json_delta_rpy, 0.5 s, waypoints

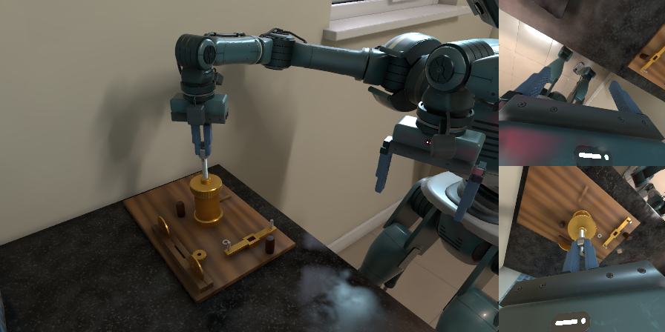R 554 -261 212, 1 0 -100, -86 51 -1, 10. L 307 98 248, 1 0 -100, 48 -88 0, 110. Base. Camera 733 402 586, -34 -78 -52, -91 40 -1

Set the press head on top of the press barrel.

{"right": {"position": {"x": -0.5, "y": 0.9, "z": 2.0}, "rotation": {"roll": 0.1, "pitch": -0.4, "yaw": -9.3}, "grip": 0.28}, "left": {"position": {"x": 0.1, "y": -0.2, "z": 0.1}}, "base": {"forward": 0.1, "left": 0.2, "turn_left": 0.0}}
